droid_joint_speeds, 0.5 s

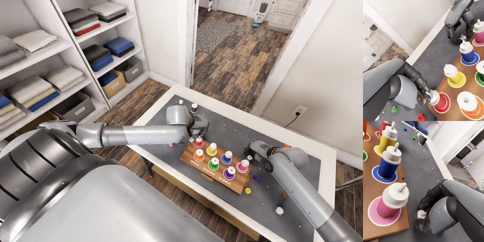R joints 28 35 -54 90 45 -43 -2, 553 -61 31, -1 0 -100, 63 78 0, 16, tips 17 30 124, 25 63 124, 6 62 125, -13 42 57. L joints 4 57 -41 122 21 -51 38, 479 187 112, 1 -1 -100, -93 37 -1, 0, tips 16 -38 124, 24 -55 125, 6 -51 124, -13 -40 66. Torso joints 776. Camera 112 41 723, 51 34 -79, 55 -83 0

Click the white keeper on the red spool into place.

[0.01, -0.01, 0.00, -0.02, 0.02, 0.00, -0.01, 0.98, 0.000, 0.000, 0.000, 0.000, 0.000, 0.000, 0.000, 0.000, 0.000, 0.000, 0.000, 0.000, 0.00, -0.05, -0.04, -0.09, -0.04, 0.05, -0.01, 1.00, -0.001, -0.006, 0.001, 0.000, 0.004, 0.000, 0.000, 0.002, 0.000, 0.000, 0.000, -0.008, -0.001]
